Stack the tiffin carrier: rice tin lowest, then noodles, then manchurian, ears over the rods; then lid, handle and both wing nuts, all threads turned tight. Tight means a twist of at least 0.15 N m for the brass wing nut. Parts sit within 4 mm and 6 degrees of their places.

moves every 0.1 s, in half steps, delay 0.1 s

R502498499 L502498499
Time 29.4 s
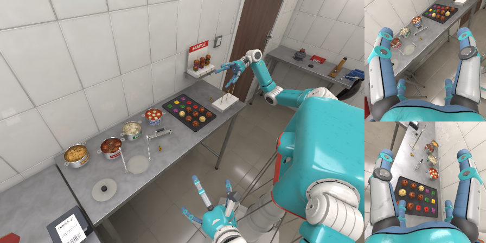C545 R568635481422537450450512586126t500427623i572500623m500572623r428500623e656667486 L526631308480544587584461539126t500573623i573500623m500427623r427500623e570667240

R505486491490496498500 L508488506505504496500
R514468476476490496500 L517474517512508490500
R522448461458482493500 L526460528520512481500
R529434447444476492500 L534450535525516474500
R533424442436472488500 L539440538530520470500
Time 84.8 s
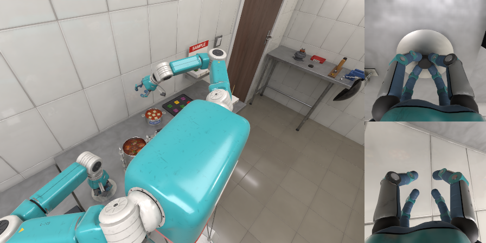C545 R453655467438574527424452456039t500474623i526500623m500526623r474500623e552613483 L423710348500600500482500402020t500516624i517500624m500483624r484500624e398644281

L502472499t500491495
L503448500
L503430500
L505414503
L510402512
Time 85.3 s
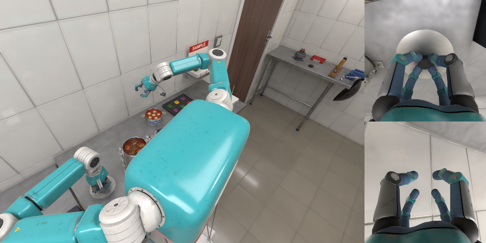C545 R453655467438574527424452456039t500474623i526500623m500526623r474500623e552613483 L423701348500600500482500402019t500516623i517500623m500483623r484500623e397639281

L518398522
L523398528
L525400531
L525400534
L531412541
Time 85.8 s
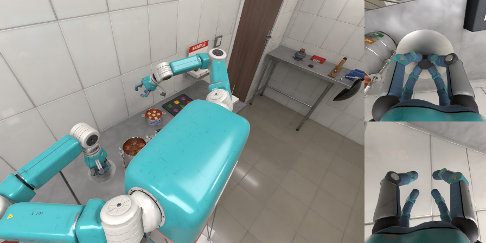C545 R453655467438574527424452456039t500474623i526500623m500526623r474500623e552613483 L428674354500600500482500402019t500516623i517500623m500483623r484500623e395625290

L544428557
L553452571
L559478581
L557494580
L551498572
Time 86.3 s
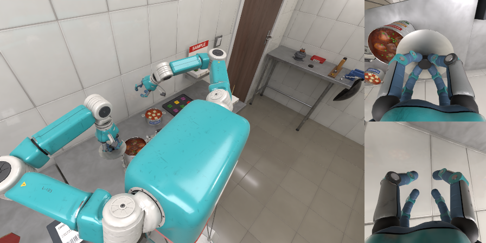C545 R453655467438574527424452456039t500474623i526500623m500526623r474500623e552613483 L439658372500600499482499402019t500516623i517500623m500483623r484500623e399616313

L543498558
L533498543
L520496528
L509496511502500499500
hold
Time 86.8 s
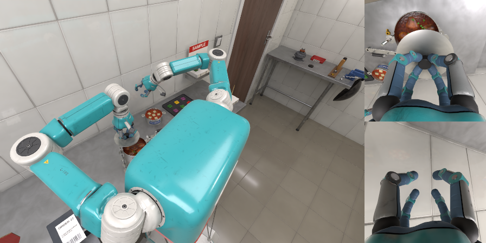C545 R453655467438574527424452456039t500474623i526500623m500526623r474500623e552613483 L449659386499600499482499402019t500516623i517500623m500483623r484500623e407615329

hold
hold
hold
L521502491
L537510482
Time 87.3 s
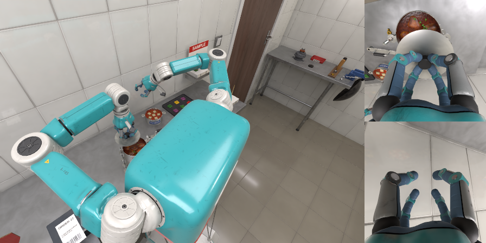C545 R453655467438574527424452456039t500474623i526500623m500526623r474500623e552613483 L450659386500600500483500402019t500516623i517500623m500483623r484500623e407615329

L536526484
L522538489
L509542495
L503538497e499516498
L502526499
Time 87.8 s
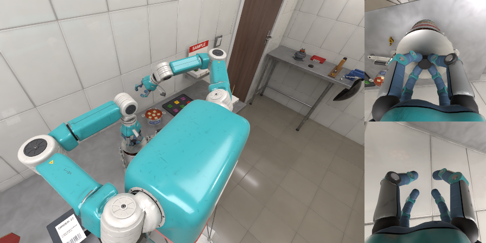C545 R453655467438574527424452456039t500474623i526500623m500526623r474500623e552613483 L456668384500600500482500402019t500516623i517500623m500483623r484500623e407620331

L502512499
L502508499
L502506499
hold
hold
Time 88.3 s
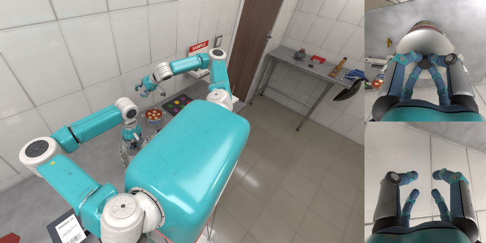C545 R453655467438574527424452456039t500474623i526500623m500526623r474500623e552613483 L456672384500600500482500402019t500516623i517500623m500483623r484500623e407622330

Rt500501500i499500500m500499500r501500500 Lt500494497i490500495m500510495r510500495
Lt500498499i496500499m500504499r503500499
Lt500501500i501500500m500499500r499500500
Lt500502500i502500500m500498500r498500500
Lt500503500i503500500m500497500r497500500
Lt500504500i504500500m500496500r496500500
Lt500505500i505500500m500495500r494500500
Lt500504500
hold
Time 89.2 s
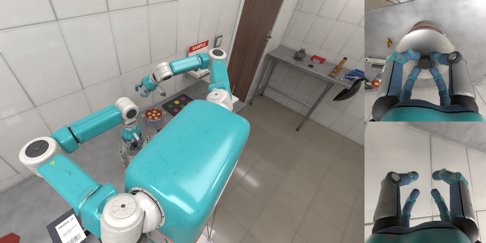C545 R453655467438574527424452456037t500475623i526500623m500525623r475500623e552613483 L456672384500600500482500402030t500522623i522500623m500478623r479500623e407622330

hold
L502494499
L502474499
L499450498
L486430493503500503500
L469422484509500505500
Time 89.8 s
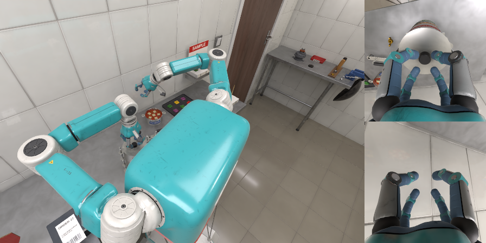C545 R453655467438574527424452456037t500475623i526500623m500525623r475500623e552613483 L456667384500600500482500402034t500523623i524500623m500476623r476500623e407619330

L439444470517502512500
R502500496500502500500 L413472457524502517500
R507512486499510498500 L402486453527502517500
R513528474496520495500 L399490453527502517500
R520544461494532492500 L399492453525502518500
